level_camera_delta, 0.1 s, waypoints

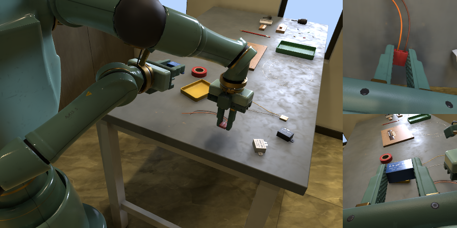R 16 326 649, 58 18 80, 81 0 -59, 37. L 170 486 611, -1 100 -2, 81 0 -58, 19. Camera 1322, 2 60 80, 100 -3 0

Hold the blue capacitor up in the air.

R500499500501500500464 L500522500501500499481
